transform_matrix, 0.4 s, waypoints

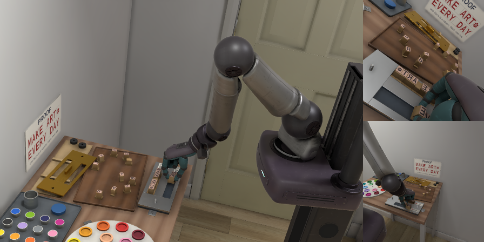R 401 -62 40, 0 0 -100, 98 -21 0, 4, tips 15 34 125, 15 61 125, 7 44 64, -10 42 57, -22 41 52. Base. Camera 532 1216 1005, -9 -86 -51, -99 2 14
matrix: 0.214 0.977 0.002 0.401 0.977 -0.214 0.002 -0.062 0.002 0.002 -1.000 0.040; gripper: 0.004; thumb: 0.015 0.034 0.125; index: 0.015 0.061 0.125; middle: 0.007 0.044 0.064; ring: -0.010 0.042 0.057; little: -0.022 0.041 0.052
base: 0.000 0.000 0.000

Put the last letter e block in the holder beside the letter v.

matrix: 0.221 0.975 -0.005 0.400 0.975 -0.221 -0.005 -0.064 -0.006 -0.004 -1.000 0.037; gripper: 0.000; thumb: 0.015 0.041 0.123; index: 0.016 0.054 0.123; little: -0.021 0.041 0.052
